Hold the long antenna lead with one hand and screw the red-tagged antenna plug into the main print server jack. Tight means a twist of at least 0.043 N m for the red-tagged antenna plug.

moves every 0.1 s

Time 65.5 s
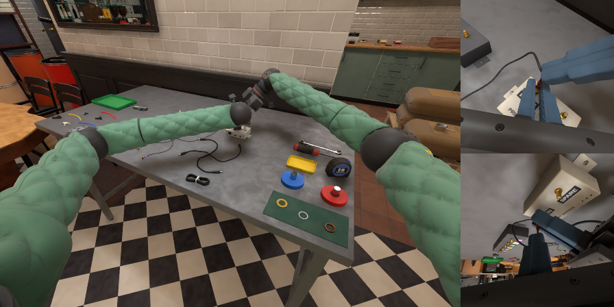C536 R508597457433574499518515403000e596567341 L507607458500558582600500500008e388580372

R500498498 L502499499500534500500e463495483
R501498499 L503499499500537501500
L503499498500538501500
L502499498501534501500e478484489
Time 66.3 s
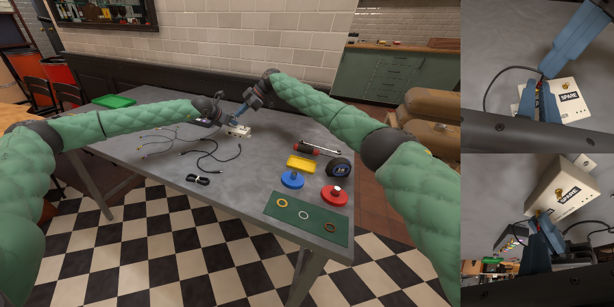C536 R508597458433574499518515403000e596567341 L508606458567558547558499419008e366569362

L502499499501521500500
L502499499501521500500e513527505
L502499499501525501500e522545507
L502499498501529500500e531546511
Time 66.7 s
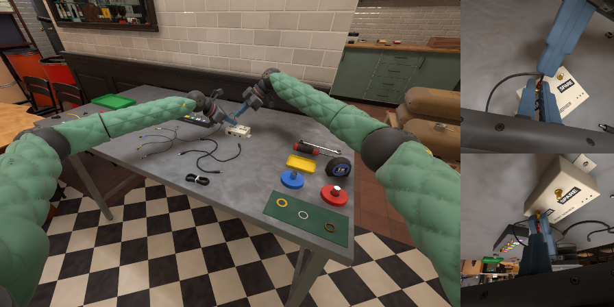C536 R508597457433574499518515403000e596567341 L508606457578559521526499403008e369577362

L502499498501531499500
L501499498501535499500
L500499498502534499500
L500499499502526499500
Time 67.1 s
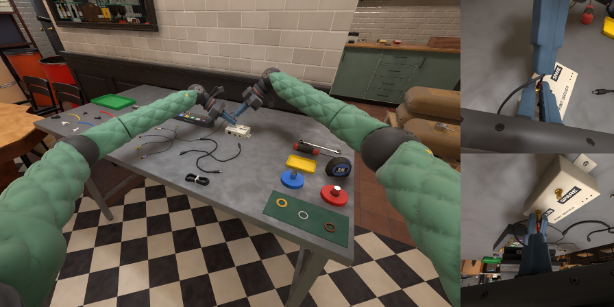C536 R508597457433574499518515403000e596567341 L508606456579557480477499403008e384585368

R501497498 L501499499501516500511
L500499500501507500500
R500498498
hold
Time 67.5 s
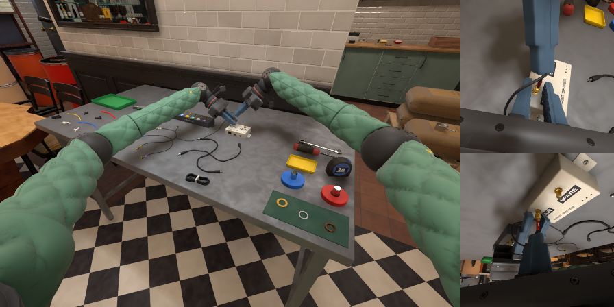C536 R508597457433574499518515403000e596567341 L508606457576557469462500407019e391585371

L501498498
hold
L501498499500495500500
L501498500500484500500
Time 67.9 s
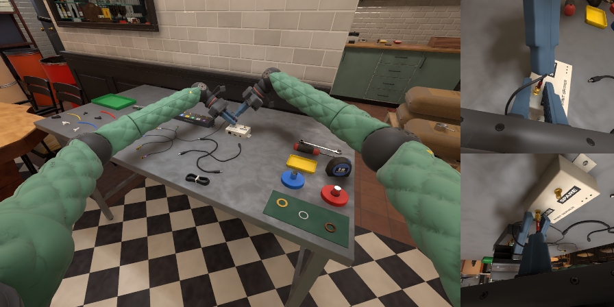C536 R508597457433574499518515403000e596567341 L508606457577557471465500406019e390585371

L500498500500472500500
L500498500501463501500
L500497500501461501500e465482484
R502498499 L500496499501466499500
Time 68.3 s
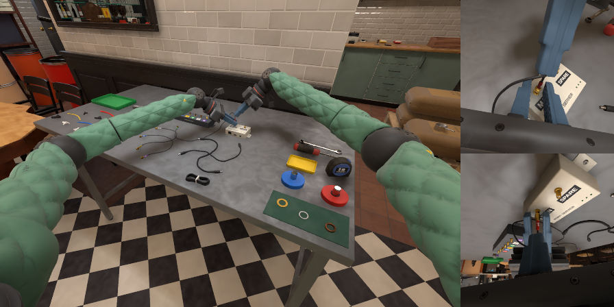C536 R508597457433574499518515403000e596567341 L509607457580558511514500401019e373581363

L500497500501473499500
L501499500500476500500
L501498500500476500500e498480502
R501498498 L500498499500477500500
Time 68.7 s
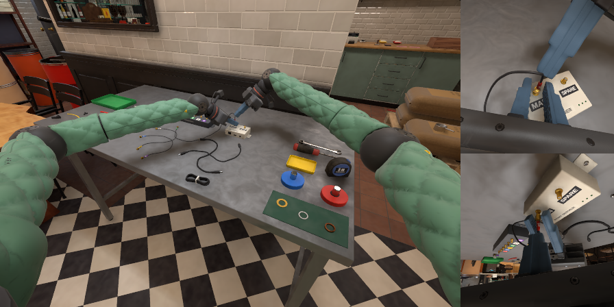C536 R508597457433574499518515403000e596567341 L508607458571558541550500413019e367572361

L500497498500478500500e506493505
L501499498500478500500
R500498498 L501498499500476500500
L500499499500470500500
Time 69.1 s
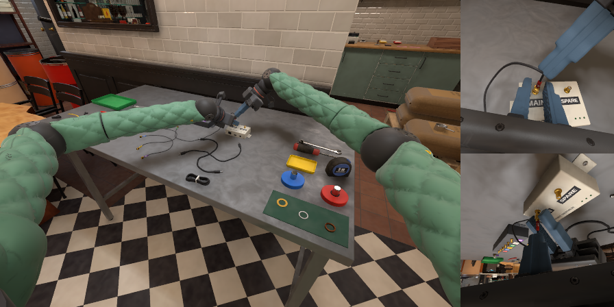C536 R508597457433574499518515403000e596567341 L508606458553558562576500435019e368571363

L499498500500465500500
L500498500500461500500e543516522
L499498500501457501500
R501498499 L500497498501463501500
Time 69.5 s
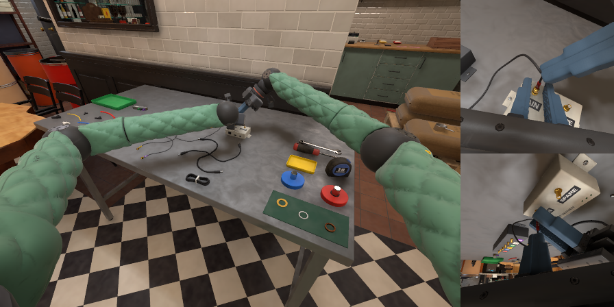C536 R508597457433574499518515403000e596567341 L508606459512557581599500486019e383578370

L500498497500475501500
L498498498500486501500e522502509
R499497497 L499498498500494500482
L500498499
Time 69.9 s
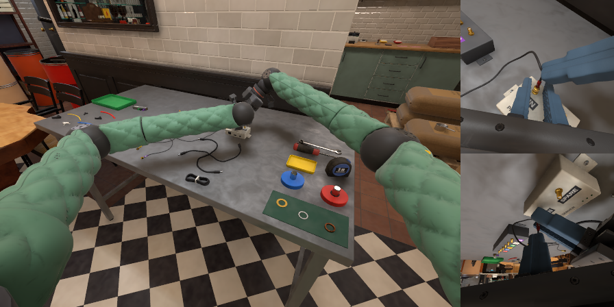C536 R508597457433574499518515403000e595567341 L507606458492557582599500511013e392578373

R501498498
hold
L502499499500501501500
L502499499500509501500
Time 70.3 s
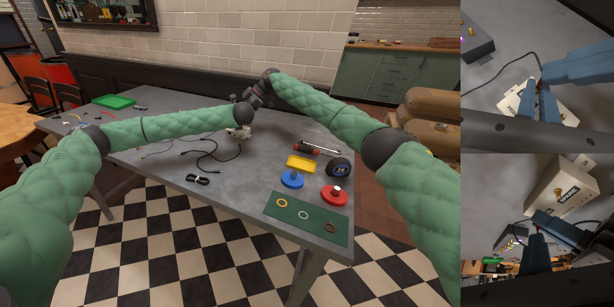C536 R508597457433574499518515403000e596567341 L507606458491557582599500511008e392578373

L503499499500519500500
L502499500499529500500
R501498499 L502499499499535501500e462494482
L502500499500538501500
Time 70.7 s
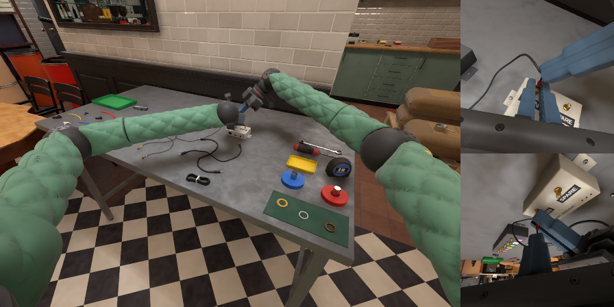C536 R508597458433574499518515403000e596567341 L508606459524558578596499471008e378577368

L502500498501538501500
L503500498501534501500e482485491
R502498498 L502500498501527501500
L503500498500524501500
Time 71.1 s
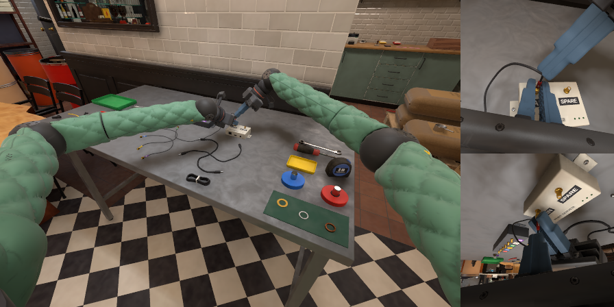C536 R509597458433574499518515403000e596567341 L509606458559557557570499428008e368570362

L503500498500522501500
L502500499501521501500
L502499499501521500500
L502499499501522500500e515531506
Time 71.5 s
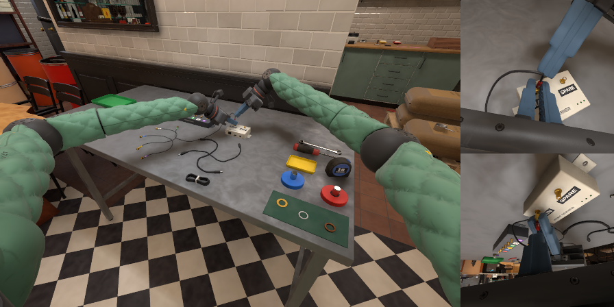C536 R508597457433574499518515403000e596567341 L508606458574558534542499409008e367569362

L502499499501524500500
L502499499501528500500
R501497498 L503499498502532499500
L503499498502534499500
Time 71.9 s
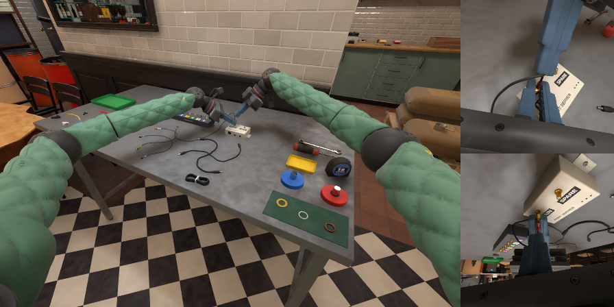C536 R508597457433574499518515403000e596567341 L508606457581558500501499400008e375579365

L502499498501532499500
L502499499501525499500
L501499499502515499511
R500498498
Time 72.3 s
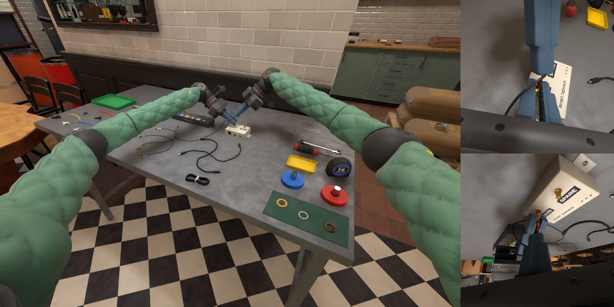C536 R508597457433574499518515403000e596567340 L508606456576557470463499407008e389581371

hold
R500498499 L500499499
L501498499500494500500
L501498500500483500500
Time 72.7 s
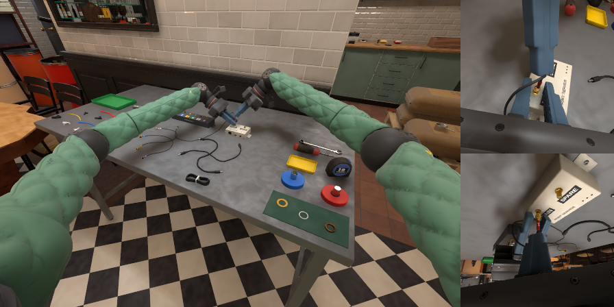C536 R508597457433574499518515403000e596567341 L508606457577557472466500406019e388582371

L500498500500472500500
R500497497 L500498500500464500500
L500497500501462500500
R502498499 L501496500501469500500
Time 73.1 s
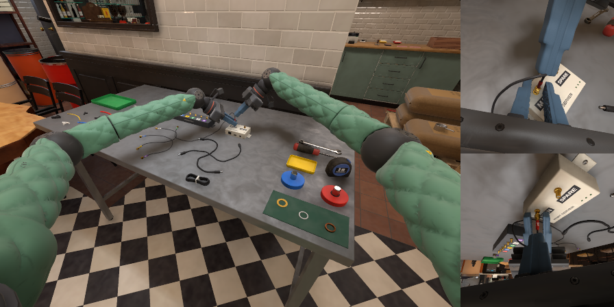C536 R508597457433574499518515403000e596567341 L509607457581558511513500401019e372579363

L501497500500475500500e489482496
L501498500500477500500
L500498499500477500500
L500498498500478500500e501498501
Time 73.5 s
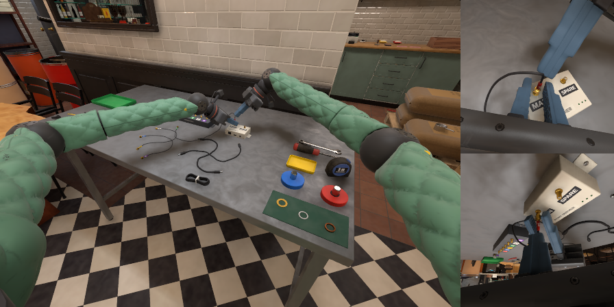C536 R508597457433574499518515403000e596567341 L508607458572558539548500412019e366569361

L501498498500478500500
L501500499500477500500
L501497500501476500500
L500498500500471501500
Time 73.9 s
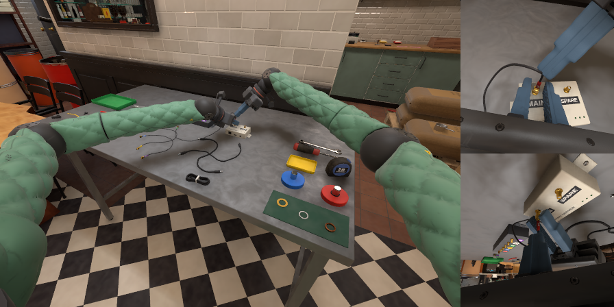C536 R508597457433574499518515403000e596567341 L508606458555558561574500433019e368572362

L499499500500466500500
R500498498 L500498500501461500500e539517520
R500498498 L499498499501456500500
L500497498501462501500
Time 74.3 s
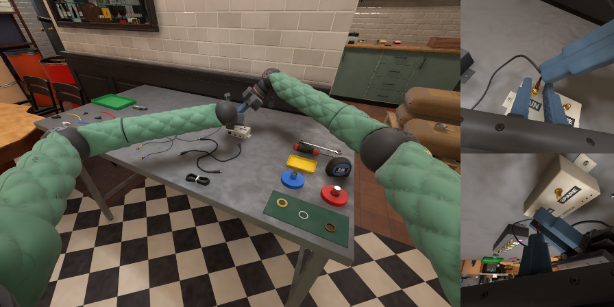C536 R508597457433574499518515403000e596567341 L508606459514557581599499483019e382578369

L500499498500472501500
L499498498500483501500e527503511
R500497498
L500498498
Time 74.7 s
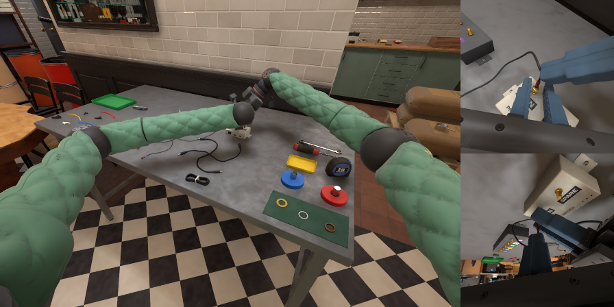C536 R508597457433574499518515403000e595567341 L507606458491557582599500510019e392579373

R500498498 L500499499
L501499499500500500482
hold
R501498498
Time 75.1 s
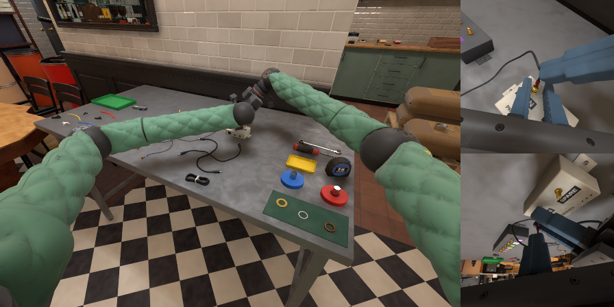C536 R508597457433574499518515403000e595567341 L507606458491557582599500511019e392579373

hold
hold
hold
hold
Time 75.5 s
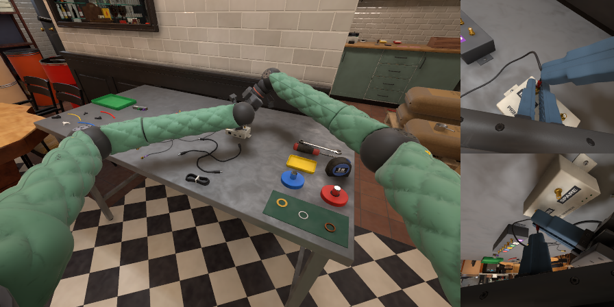C536 R508597457433574499518515403000e596567341 L507606458491557582599500511008e392579373

L502498499500507500500
L503499500499517500500
L502499500499527500500
R500498499 L502499500500535500500e462495482
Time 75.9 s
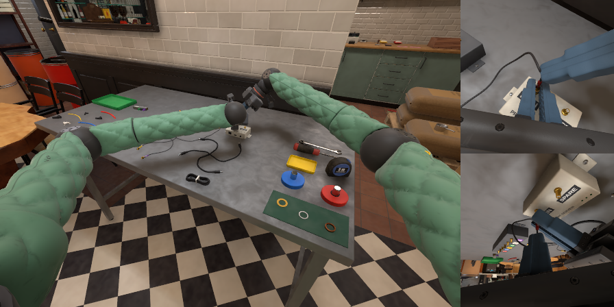C536 R508597457433574499518515403000e596567341 L508606459511558581599500487008e384579370

R502498499 L503499499501538501500
L504500499501538501500
R501498499 L503500498500534501500e480485490
L503499498501528501500
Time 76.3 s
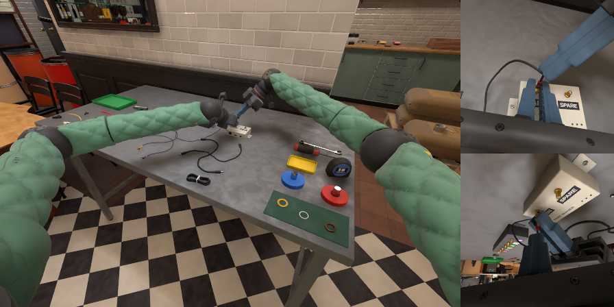C536 R509597458433574499518515403000e596568341 L509607459552558563578499437008e370573363

L503499498501524501500
R502497498 L503499499501523500500
L503499499501522500500
L503499499501522500500
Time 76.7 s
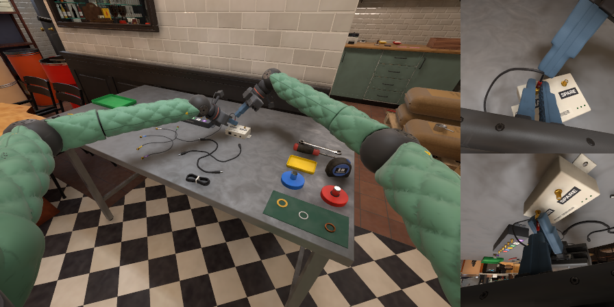C536 R509597457433574499518515403000e596568341 L508607458571558541550499414008e366569362

L503499499501522501500e515529506
L503499499501525500500e524547508
L503499499501528499500
L503499499501532499500
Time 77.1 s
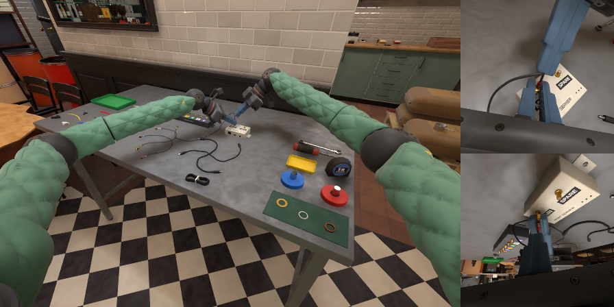C536 R508597457433574499518515403000e596567341 L508606457581558511514499401008e372581363

L503499499502536499500
R500498498 L501499499502533499500
L501499499502524499500
R501497498 L502499499501514499511
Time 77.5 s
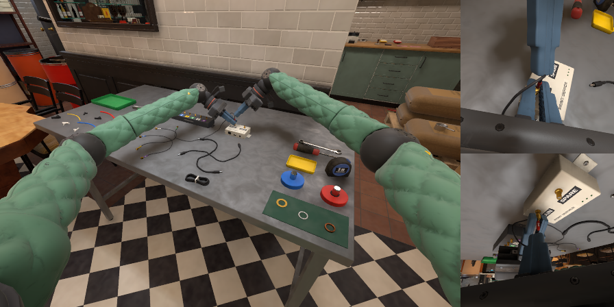C536 R508597457433574499518515403000e595567341 L508606456577558473468499405008e388584370

L501499500501506499500
L501499500
R500498498
L502498499501494500500
